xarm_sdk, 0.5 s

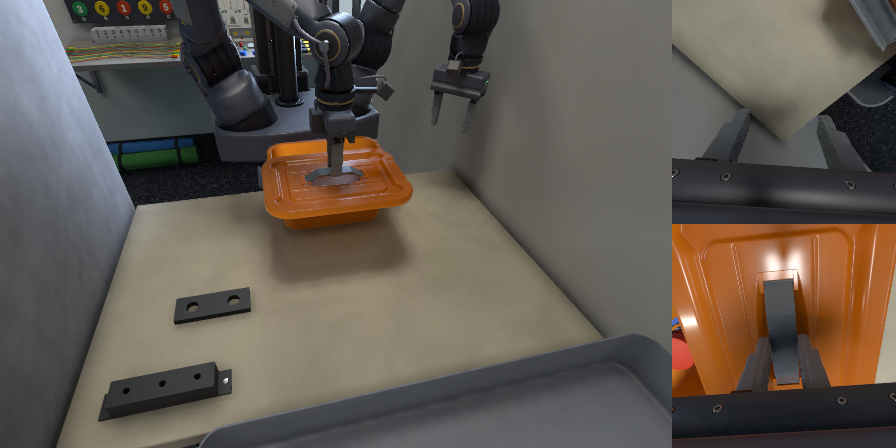R 453 -16 201, 1 0 -100, 99 -12 1, 25. L 360 302 207, 0 0 -100, -81 -59 0, 65. Base. Camera 1025 -209 557, -72 25 -64, 32 95 1
right.set_servo_cartesian([452.9, -15.6, 201.2, 179.6, 0.1, 83.4])
right.set_gripper_position(191)
left.set_servo_cartesian([360.1, 302.3, 207.2, 179.7, -0.1, -54.0])
left.set_gripper_position(503)
base.move(0.0, 0.0, 0.0)

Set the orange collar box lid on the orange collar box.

right.set_servo_cartesian([338.8, 8.4, 198.9, 180.4, -0.2, 82.9])
right.set_gripper_position(145)
left.set_servo_cartesian([360.0, 302.2, 207.2, 179.8, -0.1, -54.0])
